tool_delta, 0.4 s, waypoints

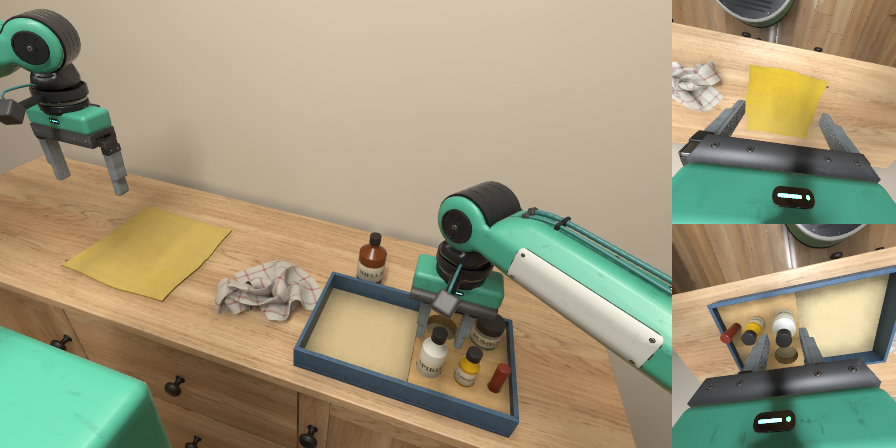R 184 451 368, 0 100 -1, -95 1 32, 44. L -383 335 559, 0 100 0, -95 0 32, 110. Base. Camera 561, 4 58 81, 100 -7 0

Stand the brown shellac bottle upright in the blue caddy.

R476511459500500500500 L500500500500500500500
